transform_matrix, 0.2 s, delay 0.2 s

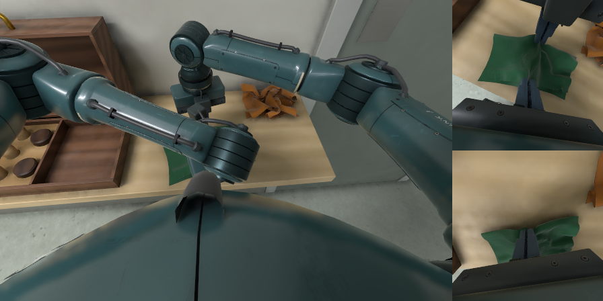R 474 21 901, 0 -1 -100, 25 -97 1, 2. L 365 2 903, 53 14 -83, 25 -97 0, 3. Base. Head -5 55. Camera 101 -6 1307, 57 -5 -82, -9 -100 0
right matrix: 0.969 0.247 -0.003 0.474 0.247 -0.969 -0.010 0.021 -0.005 0.009 -1.000 0.901; gripper: 0.002
left matrix: 0.806 0.253 0.534 0.365 0.210 -0.967 0.141 0.002 0.553 -0.001 -0.833 0.903; gripper: 0.003
base: 0.000 0.000 0.000
head: -0.089 0.960

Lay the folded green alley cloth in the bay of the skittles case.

right matrix: 0.974 0.227 -0.004 0.474 0.227 -0.974 -0.011 0.020 -0.007 0.010 -1.000 0.922; gripper: 0.005
left matrix: 0.814 0.235 0.531 0.364 0.193 -0.972 0.134 0.003 0.548 -0.007 -0.837 0.925; gripper: 0.006
